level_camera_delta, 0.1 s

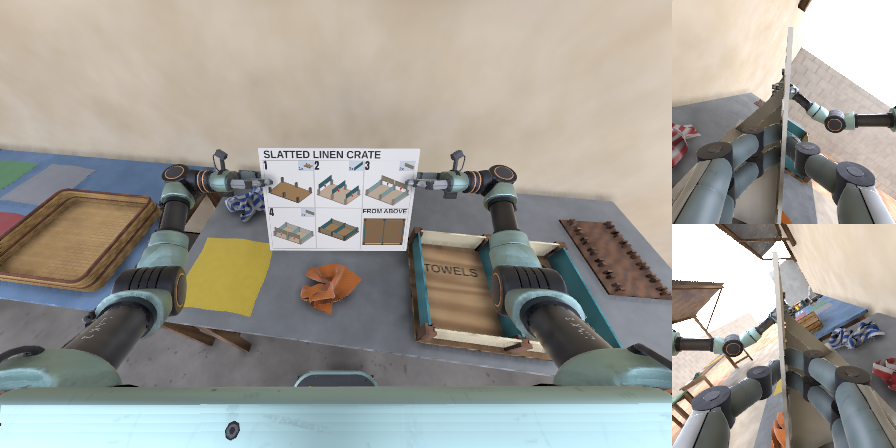R 203 413 467, -100 0 1, 1 50 87, 0, tips 0 -7 145, 12 6 146, -12 6 147. L -185 413 468, 100 0 0, 0 -50 -87, 0, tips 0 6 144, 12 -7 146, -12 -7 146. Base. Head 0 52. Camera 732, 0 79 61, 100 0 0

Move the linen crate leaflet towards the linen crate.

R502500501500500500500t500527482i500480489m500476487 L501500500500500500500t500474482i500522488m500522488 B509480497 E500500
